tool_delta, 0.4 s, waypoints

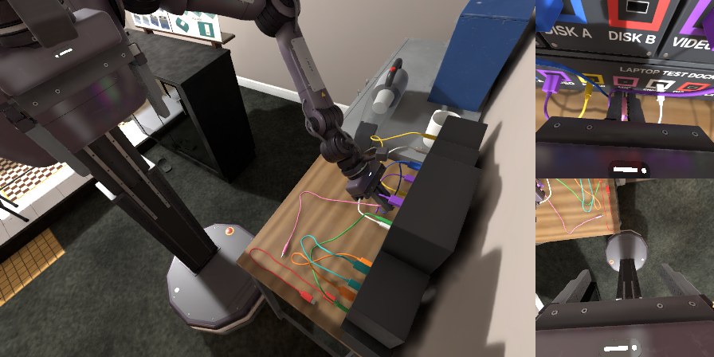R -214 181 242, 0 100 0, -62 0 -78, 110. L 227 605 364, 60 66 -45, -60 0 -80, 8. Base. Camera 676, -12 77 63, 99 16 0

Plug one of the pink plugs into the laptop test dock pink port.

R500500500500500500500 L509500509500500500492
